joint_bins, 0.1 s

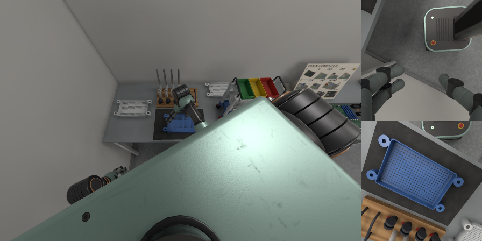R joints 2 -3 98 -3 -100 -90, 420 -216 203, 0 -1 -100, 0 100 -1, 126, tips 0 -102 126, 12 102 129, -12 102 129. L joints -35 7 134 15 -96 0, 230 223 238, 4 -17 -98, -99 10 -6, 50, tips 0 34 145, 12 -33 146, -12 -33 146. Torso joints 931. Base. Head -31 65. Camera 95 -16 919, 37 -22 -90, -51 -86 1

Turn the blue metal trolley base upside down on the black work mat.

127 126 130 125 127 128 255 128 128 128 128 128 128 128 128 128 127 134 128 133 130 132 101 128 128 128 128 128 128 128 128 128 128 129 127 128 128 128
